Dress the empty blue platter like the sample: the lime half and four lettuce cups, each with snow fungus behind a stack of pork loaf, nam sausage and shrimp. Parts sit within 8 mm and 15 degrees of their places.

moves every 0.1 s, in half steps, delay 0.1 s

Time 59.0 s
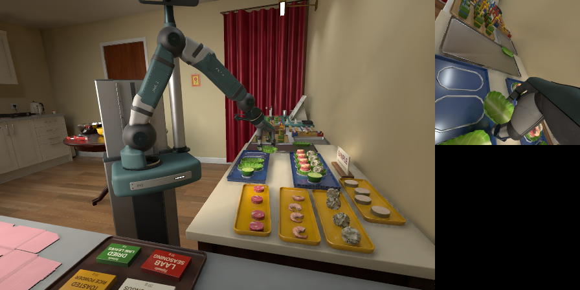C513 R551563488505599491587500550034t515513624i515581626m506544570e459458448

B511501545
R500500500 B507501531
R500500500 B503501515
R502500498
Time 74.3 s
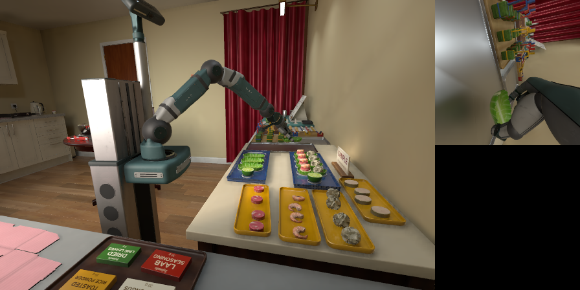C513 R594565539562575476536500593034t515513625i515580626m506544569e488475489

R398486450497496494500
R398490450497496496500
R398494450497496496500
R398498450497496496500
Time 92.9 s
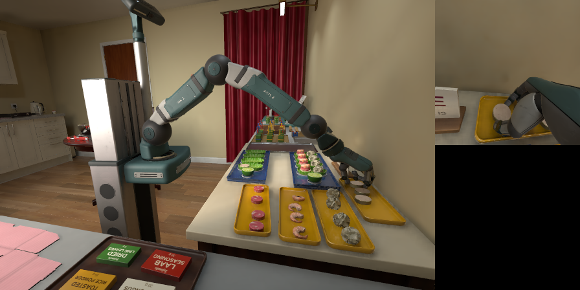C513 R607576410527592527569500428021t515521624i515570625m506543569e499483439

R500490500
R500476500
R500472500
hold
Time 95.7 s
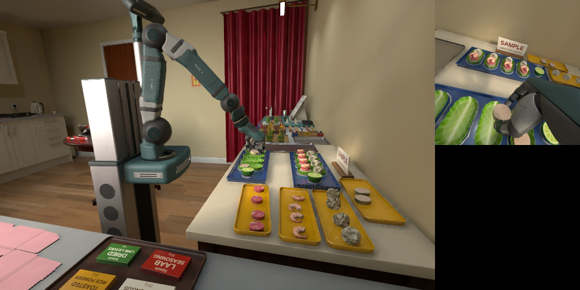C513 R534564473501591542582524448020t515522624i515570625m506543569e443451461

R472540530503494504500
R486536518
R495528509
hold
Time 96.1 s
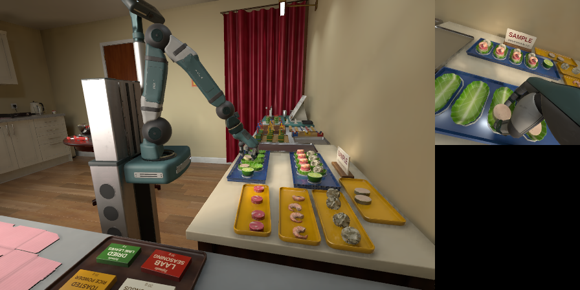C513 R528571478498590543583526451020t515522624i515570625m506543569e446451462

hold
R500500500
hold
Rt500503500i500498500
R500498500t500501500i500499500
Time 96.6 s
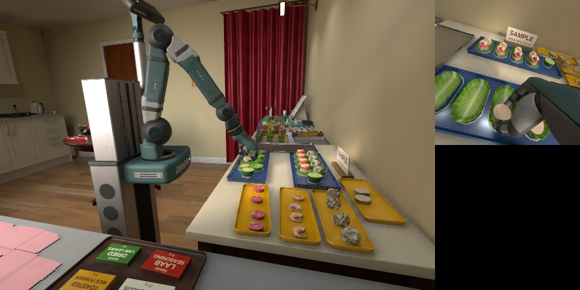C513 R528573479497590543583526451020t515522624i515570625m506543569e448451462

Rt500499500i500501500
R500498500t500496500i500503500
Rt500495500i500504500
hold
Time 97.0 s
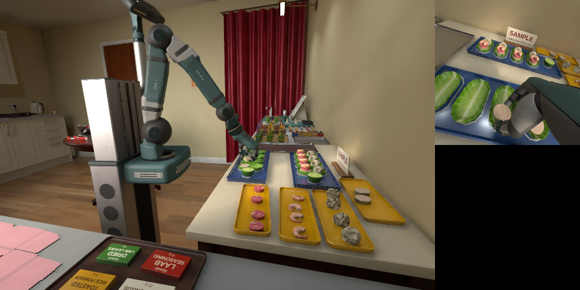C513 R528572479497590543583526451022t515521624i515572625m506543569e447451462

Rt500498500i500503500m500500502
R500496500t500498500i500504500m500500504
R502484498t500498500m500500504
R505468493500502500500m500500503
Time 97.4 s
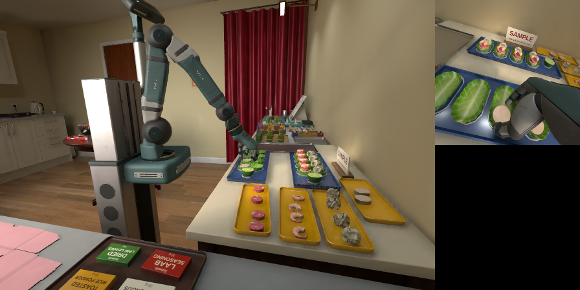C513 R528572479497590543583526451028t515517624i515576625m506543570e447451462

R516454473500508498500m500500502
R532448453499514496500
R548456428499518494500
R558466413499522492500
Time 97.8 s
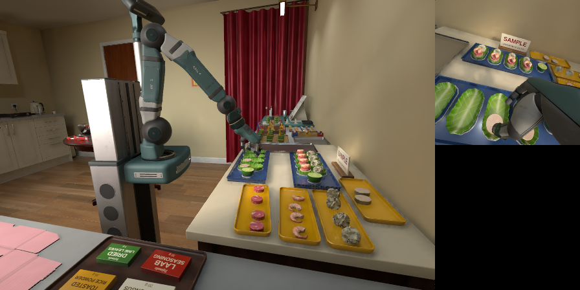C513 R532564474501590543581525447030t515515624i515578625m506543574e441450461

R563474404497522492500
R563476402497520492500
R563478402497520490500
R564480400497520490500
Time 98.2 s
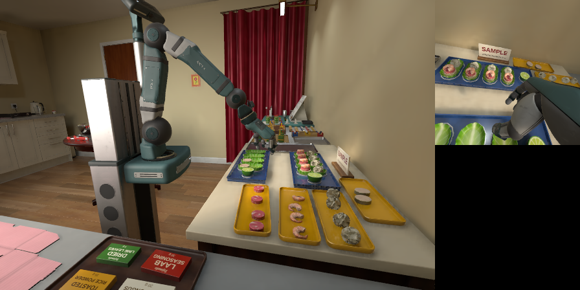C513 R545557457511590541573520435030t515515624i515578625m506543574e446451459

R564484400497518490500
R564488400497516492500
R564492400497516490500
R564498398495516491500
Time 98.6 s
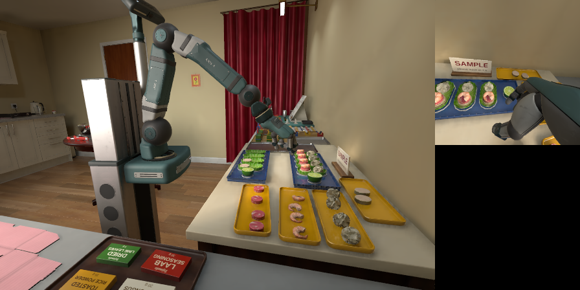C513 R558554438522590537565515426030t515515624i515578625m506543574e456453455

R566506397495514491500
R566512399495512493500
R564516402495512491500
R563522402495512491500
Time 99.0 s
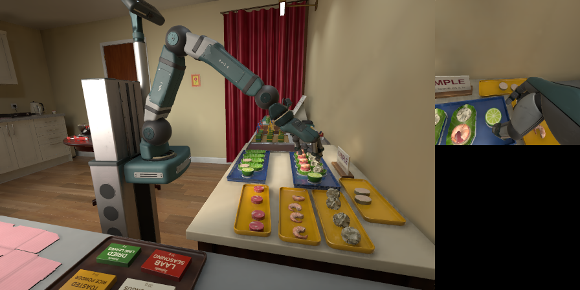C513 R574555416531590532558509419030t515515624i515578625m506543574e471459446

R563532404495510491500
R561540406495510493500
R558546413495508493500
R551550422495508493500
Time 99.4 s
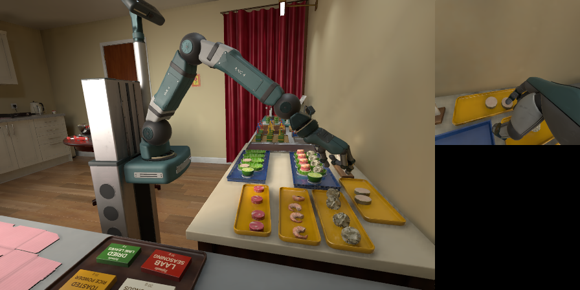C513 R587561397537589527552504415030t515515624i515578625m506543574e484469437

R539550438
R528544456497504494500
R513528476
hold
